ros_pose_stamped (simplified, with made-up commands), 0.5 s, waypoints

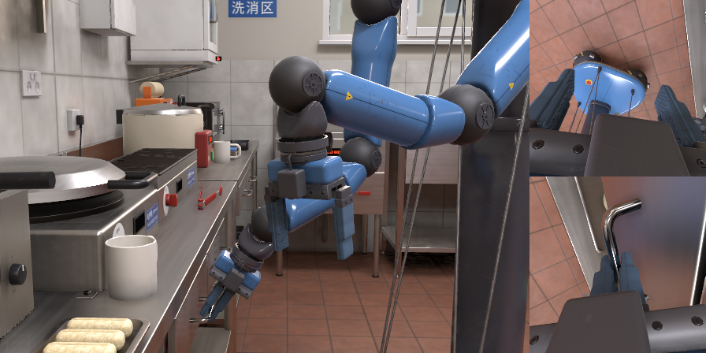R 515 -291 41, 39 -39 -84, 60 -59 55, 10. L 628 93 279, -12 3 -99, 20 -98 -5, 94. Camera 1223 635 493, -67 -72 -14, -73 68 0
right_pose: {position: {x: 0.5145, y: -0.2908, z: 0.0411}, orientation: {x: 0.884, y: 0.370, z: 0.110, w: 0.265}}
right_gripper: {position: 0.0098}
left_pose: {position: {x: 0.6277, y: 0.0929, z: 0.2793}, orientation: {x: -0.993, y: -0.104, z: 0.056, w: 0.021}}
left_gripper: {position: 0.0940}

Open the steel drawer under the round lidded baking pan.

right_pose: {position: {x: 0.3735, y: -0.1498, z: 0.0394}, orientation: {x: 0.908, y: 0.376, z: 0.071, w: 0.170}}
right_gripper: {position: 0.0000}
left_pose: {position: {x: 0.6264, y: 0.0939, z: 0.2788}, orientation: {x: -0.993, y: -0.104, z: 0.056, w: 0.020}}
